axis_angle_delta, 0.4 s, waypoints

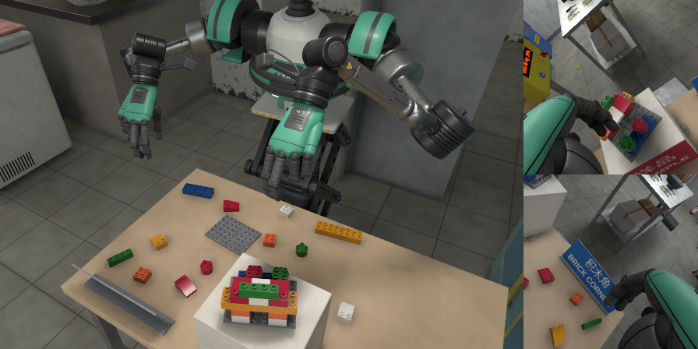R 478 -178 295, 0 0 -100, 96 29 0, 63, tips 15 7 124, 24 84 126, 6 87 125, -10 40 66, -21 39 60. L 539 196 376, 0 0 -100, -100 2 0, 63, tips 15 -7 124, 24 -84 126, 6 -86 125, -10 -40 66, -21 -39 60. Base. Camera 1020 410 812, -68 -37 -63, -47 88 0

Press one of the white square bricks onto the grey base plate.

right position: -6.3 7.8 -6.3; rotation: 0.01 0.02 1.00 18.9; gripper: 5.0; thumb: 0.0 0.7 0.0; index: 0.0 -0.6 0.0; middle: 0.0 -0.8 0.0; ring: 0.0 0.0 -0.1; little: 0.0 0.0 0.0
left position: -1.6 0.9 -9.0; rotation: -0.14 0.25 0.96 0.8; gripper: 5.0; thumb: 0.0 -0.7 0.0; index: 0.0 0.6 0.0; middle: 0.0 0.8 0.0; ring: 0.0 0.0 0.0; little: 0.0 0.0 0.0
base: 0.0 0.0 0.0
